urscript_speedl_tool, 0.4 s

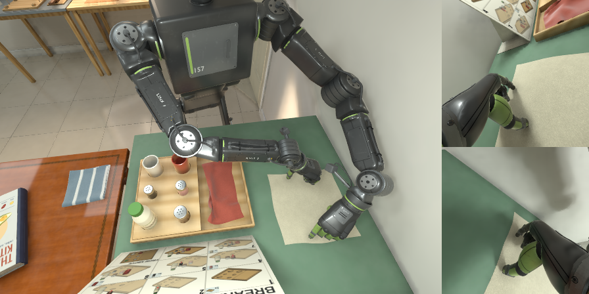R 282 688 346, -1 100 1, 100 1 3, 51, tips 15 2 125, 15 91 126, 6 44 75, -10 40 66, -21 39 60. L 301 690 166, 0 100 0, 74 0 67, 52, tips 15 -1 124, 15 -92 126, 7 -44 74, -10 -41 65, -22 -39 59. Base. Camera 1465, -2 82 58, 100 3 0

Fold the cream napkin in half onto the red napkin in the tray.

speedl(in_tool([-0.001, -0.001, 0.013, 0.00, 0.00, 0.00]), a=5) # right
rq_move(120) # right
set_thumb([0.000, 0.000, 0.000]) # right
set_index([0.000, 0.000, 0.000]) # right
set_middle([0.000, 0.000, 0.000]) # right
set_ring([0.000, 0.000, 0.000]) # right
set_little([0.000, 0.000, 0.000]) # right
speedl(in_tool([0.002, 0.000, 0.011, 0.00, 0.00, 0.00]), a=5) # left
rq_move(140) # left
set_thumb([0.000, -0.020, 0.001]) # left
set_index([0.000, 0.019, 0.001]) # left
set_middle([0.000, 0.000, -0.003]) # left
set_ring([0.000, 0.000, -0.004]) # left
set_little([0.000, 0.000, 0.000]) # left
set_base([0.000, 0.000, 0.000])
